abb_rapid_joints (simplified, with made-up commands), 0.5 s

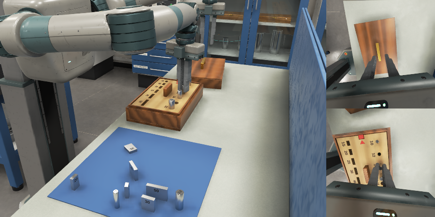R joints 98 11 -93 102 -83 87 17, 528 46 77, 0 0 -100, 96 -28 0, 13. L joints 112 65 -97 109 -77 99 -39, 531 403 164, 0 0 -100, 99 11 0, 32. Torso joints 638. Base. Camera 788 -891 484, -30 84 -45, 94 34 0
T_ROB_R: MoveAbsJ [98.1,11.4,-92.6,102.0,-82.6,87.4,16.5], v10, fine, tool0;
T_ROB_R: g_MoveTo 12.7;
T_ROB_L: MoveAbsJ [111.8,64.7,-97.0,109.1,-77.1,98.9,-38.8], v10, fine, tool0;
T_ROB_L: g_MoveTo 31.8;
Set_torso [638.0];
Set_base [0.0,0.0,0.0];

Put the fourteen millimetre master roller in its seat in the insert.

T_ROB_R: MoveAbsJ [97.7,11.5,-92.9,102.3,-83.1,87.0,16.7], v10, fine, tool0;
T_ROB_R: g_MoveTo 0.0;
